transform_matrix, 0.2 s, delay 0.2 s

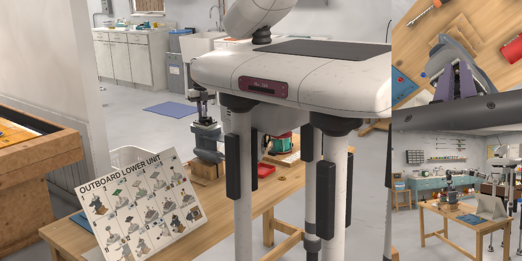R 789 -309 277, 0 1 -100, -39 -92 -1, 10. Base. Camera -610 892 858, 73 -60 -33, -65 -75 -7
matrix: 0.922 -0.388 0.002 0.789 -0.388 -0.922 0.009 -0.309 -0.002 -0.008 -1.000 0.277; gripper: 0.010
base: 0.000 0.000 0.000

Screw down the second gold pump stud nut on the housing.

matrix: 0.844 -0.536 -0.002 0.789 -0.536 -0.844 0.002 -0.312 -0.003 0.000 -1.000 0.277; gripper: 0.000
